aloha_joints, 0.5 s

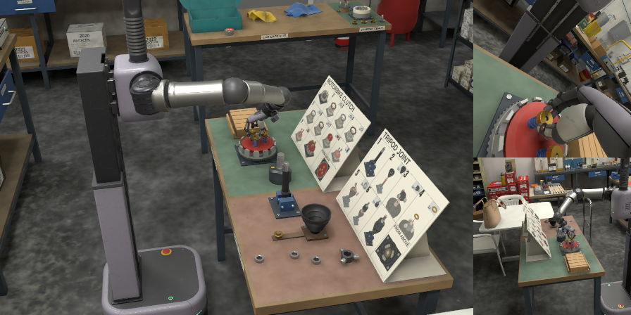R joints 97 17 58 69 145 80 63, 457 -7 98, -1 0 -100, -88 47 1, 17, tips 12 24 104, 19 54 105, 5 53 105, -9 37 47. Torso joints 799. Base. Camera 97 -1825 1123, 13 85 -52, 99 -17 -2
[1.694, 0.292, 1.008, 1.209, 2.528, 1.388, 1.096, 0.21, 0.012, 0.024, 0.104, 0.019, 0.054, 0.105, 0.005, 0.053, 0.105, -0.009, 0.037, 0.047, 0.799, 0.000, 0.000, 0.000]

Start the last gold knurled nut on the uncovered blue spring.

[1.693, 0.293, 1.007, 1.207, 2.524, 1.383, 1.091, 0.29, 0.011, 0.020, 0.105, 0.020, 0.058, 0.105, 0.005, 0.057, 0.105, -0.009, 0.036, 0.047, 0.799, 0.000, 0.000, 0.000]
